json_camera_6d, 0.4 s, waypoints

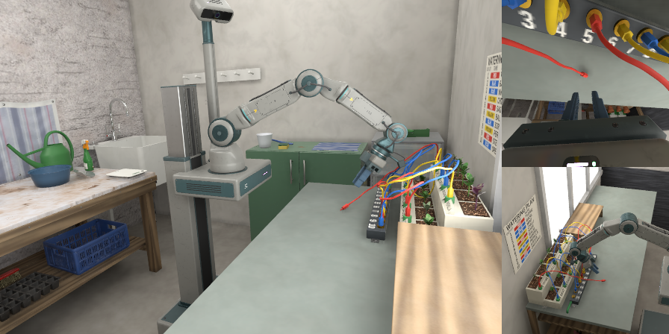R 399 58 1225, -52 81 25, -9 24 -97, 24. Base. Camera 472, -6 -97 -23
{"arm": {"position": [0.399, 0.058, 1.225], "rotation": [0.847, 0.529, 0.055, -0.086, 0.239, -0.967], "gripper": 0.024}, "base": [0.000, 0.000, 0.000]}

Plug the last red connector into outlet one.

{"arm": {"position": [0.397, 0.121, 1.239], "rotation": [0.797, 0.585, 0.149, 0.010, 0.233, -0.972], "gripper": 0.024}, "base": [0.000, 0.000, 0.000]}
